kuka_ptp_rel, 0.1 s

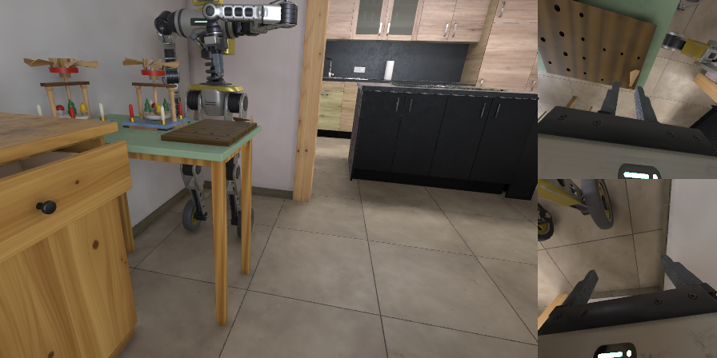R joints -32 16 -30 31 -34 2 -117, -143 -290 469, -7 5 -100, 6 -100 -5, 110. L joints 91 47 -91 124 -91 96 -13, 350 175 1012, 0 13 -99, -100 0 1, 27. Torso joints 465. Base. Camera 1546 650 1032, -91 -19 -36, -22 97 4

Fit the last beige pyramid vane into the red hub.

R: PTP_REL {A1 -0.01, A2 0.03, A3 -0.08, A4 0.05, A5 0.03, A6 -0.04, A7 0.05}
L: PTP_REL {A1 -1.85, A2 4.17, A3 -1.57, A4 1.63, A5 -3.35, A6 -1.27, A7 -2.27}
